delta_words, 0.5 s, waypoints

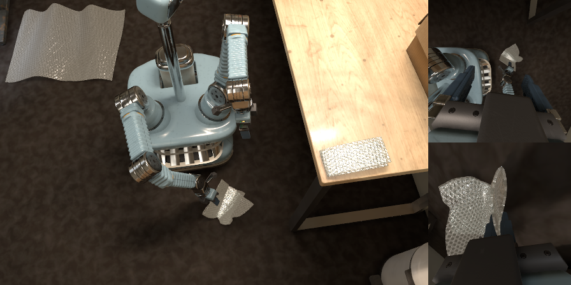R -64 1876 508, 39 91 -17, -83 42 37, 9. L 67 1271 633, 14 99 -1, -4 0 -100, 93. Camera 1930, -3 91 40, 100 4 0

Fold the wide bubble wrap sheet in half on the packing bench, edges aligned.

R left 4 up 39 near 4 tipaway 0 close 4 L right 0
